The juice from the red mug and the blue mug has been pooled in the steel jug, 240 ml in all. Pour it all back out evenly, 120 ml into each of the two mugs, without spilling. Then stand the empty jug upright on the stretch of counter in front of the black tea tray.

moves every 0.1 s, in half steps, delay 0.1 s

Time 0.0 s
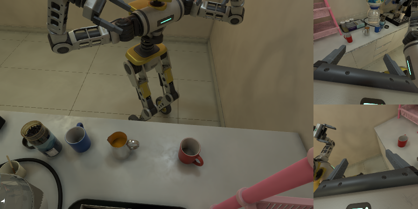C553 R474583402588547495485518403110e394620422 L557590452449543425426522563110e617629511

hold
R503504493504502501500
R505508481512506500500
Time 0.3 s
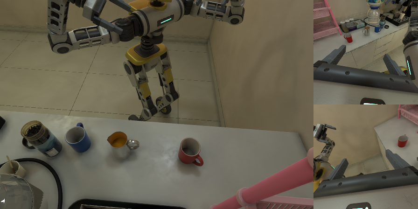C553 R474583402588547495484518403110e394620422 L557590452449543425426522563110e617629511

R509516466523510502500
R513522455529512503500
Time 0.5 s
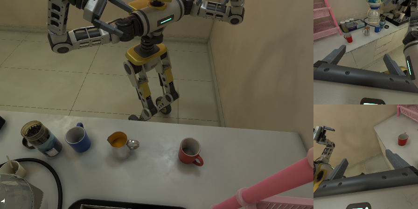C553 R474584399588547495482524405110e394620422 L557590452449543425426522563110e617629511

R520530446535516506500
R525538439542520507500
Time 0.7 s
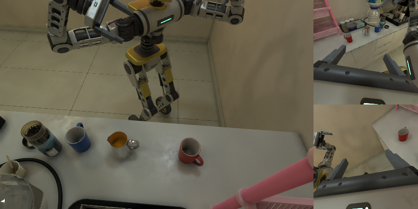C553 R476587394587549497477535409110e395619421 L557590452449543425426522563110e617629511

R526544437544522511500
R529550439545524513500
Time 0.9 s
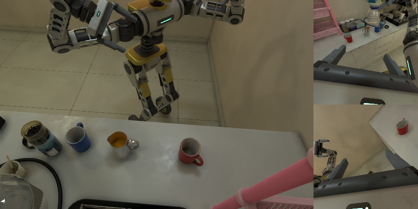C553 R479591387585553498469548418110e396618419 L557590452450543425426522563110e617629511

R531554440543526515500
R531556442541526518500
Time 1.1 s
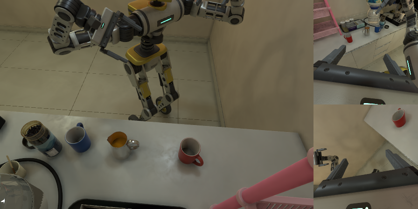C553 R482597381582557500459559430110e399617415 L557590452450543425426522563110e617629511

R530558447540526520500
R530560450538528522500
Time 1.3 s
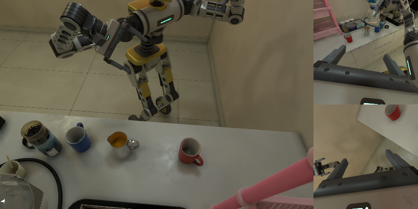C553 R485603375578563502449566444110e402618410 L557590452450543425426522563110e617629511

R529562453534530525500
R527564455532532525500
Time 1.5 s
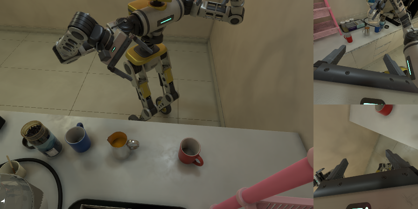C553 R489610370573569503438567460110e407620404 L557590452450543425426522563110e617629511

R524566458528532526500
R520566460527532528500
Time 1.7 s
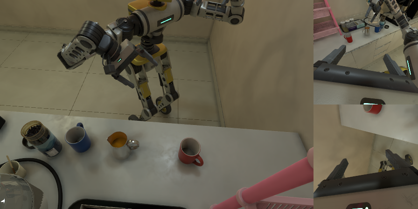C553 R491617365566575504428565476110e412623399 L557590452450543425426522563110e617629511

R516564463525534530500
R512564464521536531500
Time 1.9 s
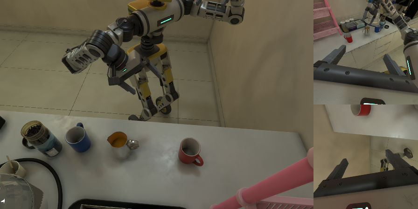C553 R494624361558581504419558491110e417625395 L557590452450543425426522563110e617629511

R506562465517538532500e535504478
R500560465515538532500
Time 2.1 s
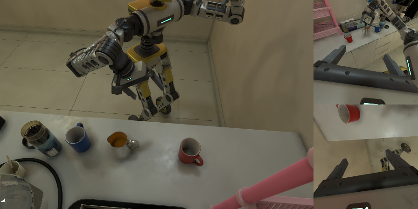C553 R495631357549587503413549507110e422626392 L557590452450543425426522563110e617629511

R497556466511538533500
R493554467507538533500
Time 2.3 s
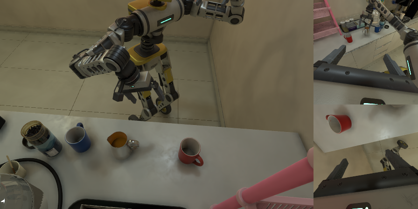C553 R495637353538592502410537522110e426626390 L557590452450543425426522563110e617629511

R486548466505540534500e526498488
R480544467501540534500e521492491
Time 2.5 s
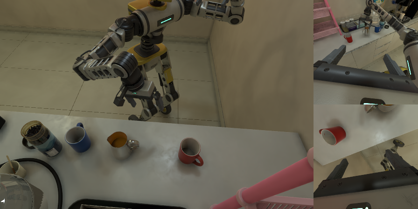C553 R494643349527596500410525536110e430627388 L557590452450543425426522563110e617629511

R476538465497540533500e521490491
R472532466495540533500e519486491
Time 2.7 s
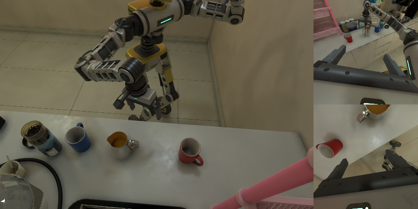C553 R491647346514599497414514550110e432626387 L557590452450543425426522563110e617629511

R468526465491538532500e517484491
R464520465487538531500e514482496 Le500500500
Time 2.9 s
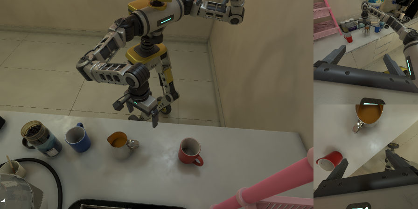C553 R488650342501600494422505562110e434625386 L557590452450543425426522563110e617629511

R460512466485538531500e514480496
R458506466482538529500e514482496
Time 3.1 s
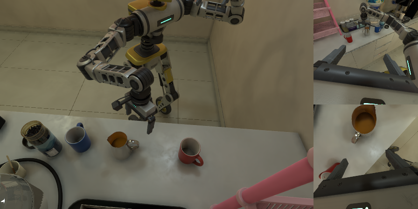C553 R484652338489599490431500572110e436623385 L557590452449543425426522563110e617629511

R461500470482534525500e514482496
R465496473483526521500e512486496
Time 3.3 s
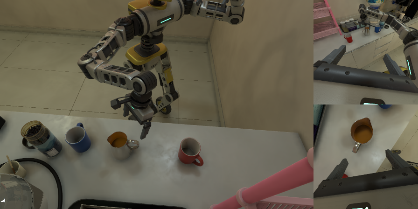C553 R480653334476596486442498581110e437621385 L557590452449543425426522563110e617629511

R472494480486520516500e506492499
R482494487490514512500
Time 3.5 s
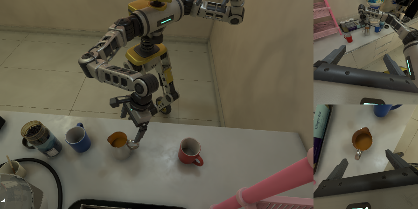C553 R476652332468593483450499586110e438619384 L557590452449543425426522563110e617629511

R489496492493508507500
hold
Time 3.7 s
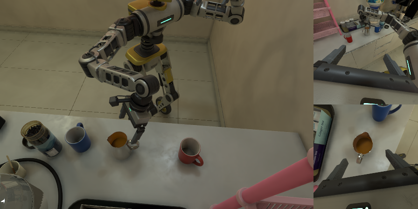C553 R474652330464591481454500589110e439619384 L557590452449543425426522563110e617629511

hold
R500504500
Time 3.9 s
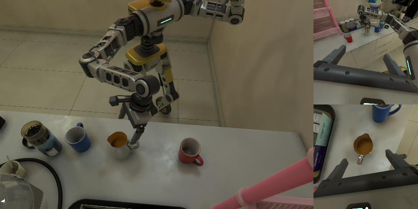C553 R474652330463591481454500589110e439619384 L557590452449543425426522563110e617629511

R495518495
R491534491
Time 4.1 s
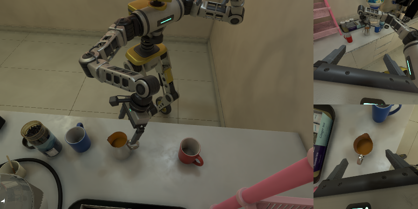C553 R474652330463591481454500589110e439619384 L557590452449543425426522563110e617629511

R484550486502498500500
R479560485
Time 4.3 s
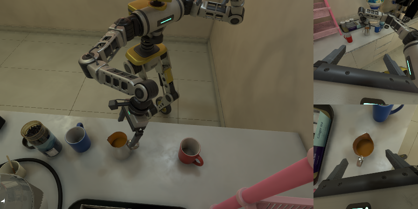C553 R473657329463591481454500589110e438620384 L557590452449543425426522563110e617629511

R477566483500498500500
R475566484
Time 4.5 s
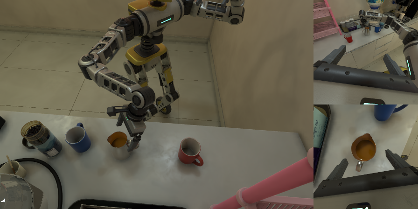C553 R470663327463591481453500589110e437622385 L557590452449543425426522563110e617629511

R478560487
R482548491
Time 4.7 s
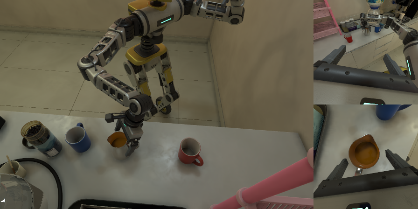C553 R468670325463591481453500588110e436624385 L557590452449543425426522563110e617629511

R487534494
R491522495
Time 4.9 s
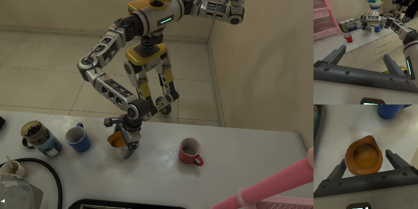C553 R466675325463591481453500588110e435626386 L557590452449543425426522563110e617629511

R495512497
hold
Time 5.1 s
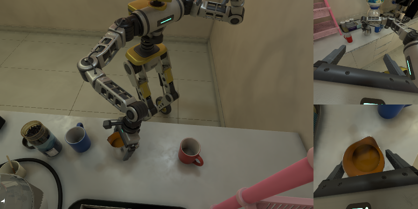C553 R465677324463591481453500588110e434627386 L557590452449543425426522563110e617629511

hold
R500498500500500500460
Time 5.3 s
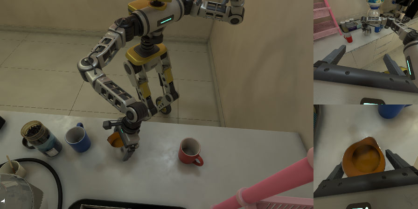C553 R465677324463591481453500588110e434627386 L557590452449543425426522563110e617629511

R500498500500500500460
R500500500500500500460
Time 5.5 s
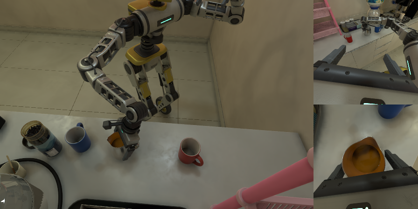C553 R465677324463591481453500588089e434627386 L557590452449543425426522563110e617629511

R502500500500500500460
R500500500500500500490
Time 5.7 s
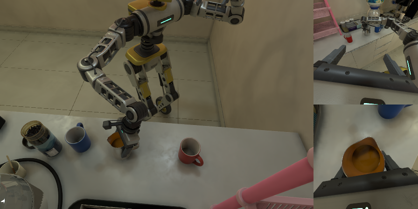C553 R465677324463591481453500588079e434627386 L557590452449543425426522563110e617629511

R500500500500500500490
R500500500500500500490
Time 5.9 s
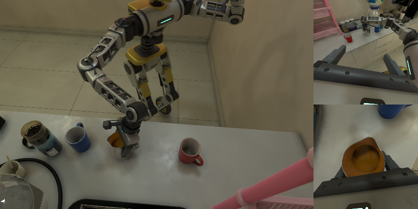C553 R465677324463591481453500588079e434627386 L557590452449543425426522563110e617629511

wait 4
R500484500
R500468500500500498500
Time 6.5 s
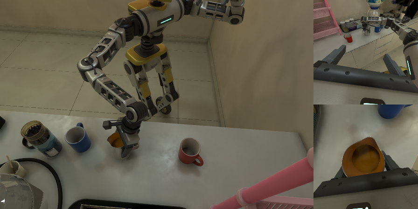C553 R465677324463591481453500588079e434627386 L557590452449543425426522563110e617629511

R498446500497502492500
R492432501496506486500
